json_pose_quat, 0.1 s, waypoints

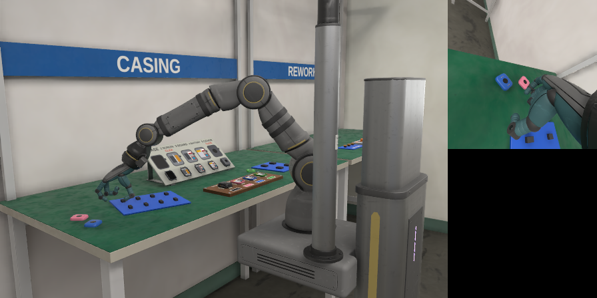R 491 335 51, -2 0 -100, 78 63 -1, 30, tips 13 10 91, 13 69 92, 6 37 62. Base. Camera -432 948 364, 64 -76 -15, -77 -64 -2
{"arm": {"position": [0.491, 0.335, 0.051], "rotation": [0.007, -0.430, -0.903, 0.005], "gripper": 0.030, "thumb": [0.013, 0.010, 0.091], "index": [0.013, 0.069, 0.092], "middle": [0.006, 0.037, 0.062]}, "base": [0.000, 0.000, 0.000]}

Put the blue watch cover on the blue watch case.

{"arm": {"position": [0.500, 0.399, 0.026], "rotation": [0.001, -0.490, -0.872, 0.002], "index": [0.012, 0.068, 0.092], "middle": [0.006, 0.037, 0.061]}}
